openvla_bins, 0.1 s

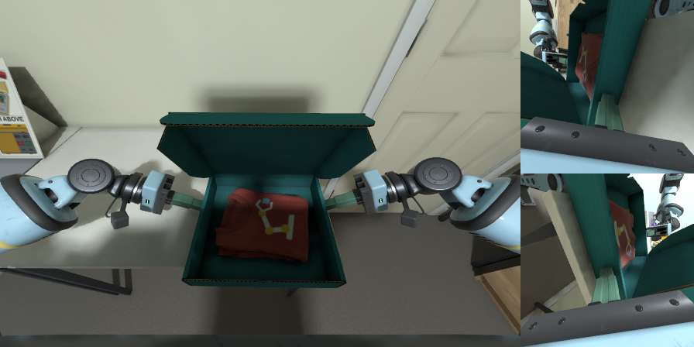R 173 78 437, -86 34 37, -50 -57 -65, 0. L -156 79 437, 86 34 38, -51 56 66, 0. Base. Head 0 49. Camera 423, 0 -66 -75

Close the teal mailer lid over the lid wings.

128 124 132 128 128 128 1 128 124 132 128 128 128 1 128 128 128 128 128
